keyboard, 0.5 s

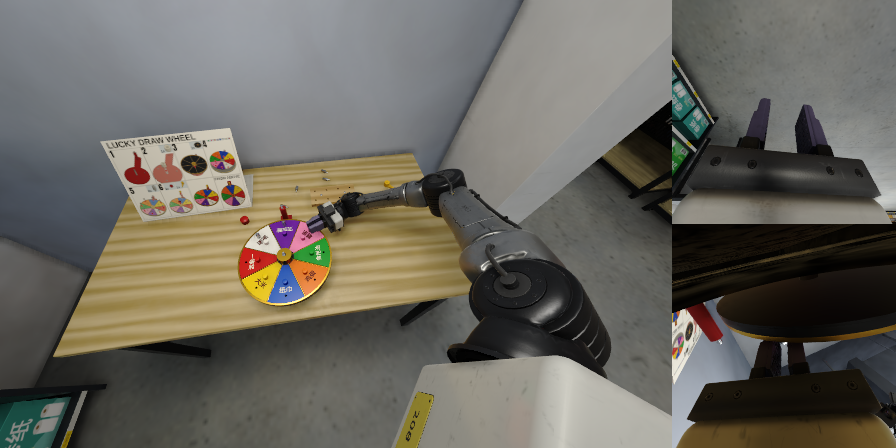R -86 661 425, -86 8 -51, 51 0 -86, 12. L -351 550 -232, 0 100 0, 100 0 -6, 34. Base. Head -56 57. Camera 738, 0 83 55, 100 0 0

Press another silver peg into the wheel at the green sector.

R> z16
